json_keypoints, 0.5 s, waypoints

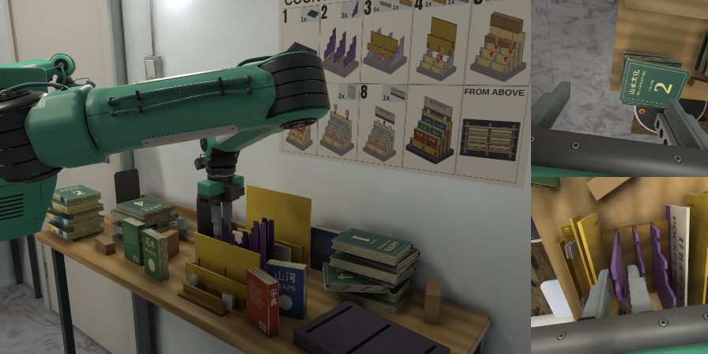R 491 -196 920, 0 1 -100, 100 6 0, 20. L 442 490 1096, 1 0 -100, 0 -100 0, 110. Base. Camera -147 -945 1283, 70 67 -24, 69 -73 -1
{"right": {"points": [491.5, -196.7, 1040.2, 471.3, -196.9, 920.2, 511.1, -194.4, 920.1]}, "left": {"points": [441.1, 490.6, 1216.0, 442.3, 425.4, 1096.1, 442.2, 555.4, 1095.9]}, "base": [0.0, 0.0, 0.000]}

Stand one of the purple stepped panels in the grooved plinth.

{"right": {"points": [491.6, -196.6, 1040.4, 481.3, -196.2, 920.5, 501.3, -195.0, 920.4]}, "left": {"points": [441.1, 490.6, 1215.9, 442.3, 425.5, 1096.0, 442.2, 555.5, 1095.9]}, "base": [0.1, -0.1, 0.000]}
